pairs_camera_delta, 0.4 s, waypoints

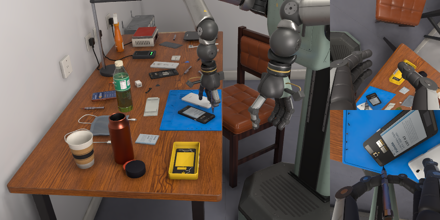R 195 -24 1448, 16 84 51, -28 -46 84, 5, tips 0 -13 129, 23 81 144, 0 10 131, -23 81 144. L 289 35 1012, -8 90 42, -91 10 -40, 52, tips 0 36 145, 23 -34 146, 0 -34 146, -23 -34 146. Base. Camera 770, -8 -87 -49

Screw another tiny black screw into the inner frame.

R: position x=+4 y=+2 z=+0 rotation rx=+4.5 ry=+48.1 rz=+27.6 grip=-5 thumb thumb_x=+0 thumb_y=+22 thumb_z=-17 index index_x=+0 index_y=+1 index_z=+0 middle middle_x=+0 middle_y=-33 middle_z=-31 ring ring_x=+0 ring_y=+1 ring_z=+0 | L: position x=+0 y=+0 z=+0 grip=-1 thumb thumb_x=+0 thumb_y=+0 thumb_z=+0 index index_x=+0 index_y=+0 index_z=+0 middle middle_x=+0 middle_y=+0 middle_z=+0 ring ring_x=+0 ring_y=+0 ring_z=+0 | base forward=+0 left=+0 turn_left=+0.0
